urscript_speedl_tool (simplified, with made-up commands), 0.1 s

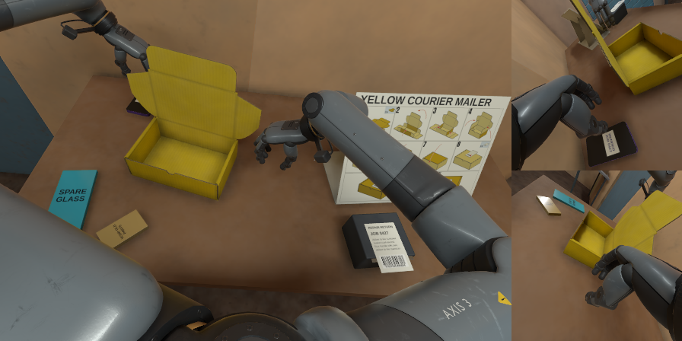R 104 537 435, 0 100 0, -91 0 41, 37, tips 17 20 123, 26 73 125, 6 74 125, -15 73 121. L -275 518 690, 0 100 1, -100 0 8, 36, tips 17 -21 124, 26 -73 125, 6 -73 125, -15 -74 121. Base. Camera 654, 9 80 60, 99 -11 0

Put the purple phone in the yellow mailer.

right: speedl(in_tool([-0.001, 0.006, -0.002, 0.00, 0.00, 0.00]), a=5)
right: rq_move(157)
right: set_thumb([0.000, 0.000, 0.000])
right: set_index([0.000, 0.000, 0.000])
right: set_middle([0.000, 0.000, 0.000])
right: set_ring([0.000, 0.000, 0.000])
left: speedl(in_tool([0.000, 0.009, -0.003, 0.00, 0.00, 0.00]), a=5)
left: rq_move(159)
left: set_thumb([0.000, 0.000, 0.000])
left: set_index([0.000, 0.000, 0.000])
left: set_middle([0.000, 0.000, 0.000])
left: set_ring([0.000, 0.000, 0.000])
set_base([-0.008, 0.000, 0.05])
